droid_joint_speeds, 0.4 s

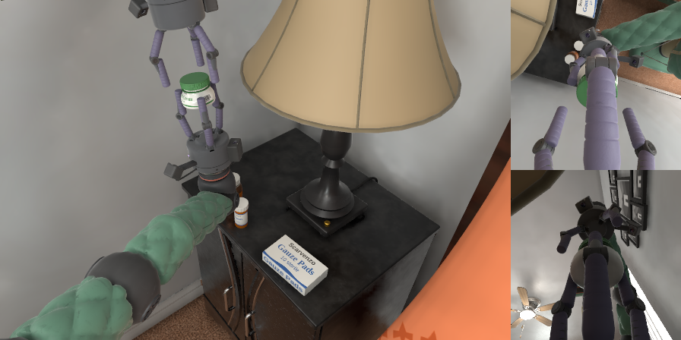R joints -24 67 45 17 151 115 -59, 600 162 400, -3 14 99, 34 93 -12, 57. L joints -12 35 -9 57 -12 96 -35, 600 167 439, 6 -15 -99, -71 -70 6, 86. Torso joints 28. Camera 289 -410 792, 46 59 -66, 79 -61 -1

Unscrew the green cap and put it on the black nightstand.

[0.00, 0.00, 0.00, 0.00, 0.00, 0.00, 0.00, 0.53, 0.01, 0.01, 0.02, -0.05, 0.01, 0.02, -1.86, 0.16, 0.000]
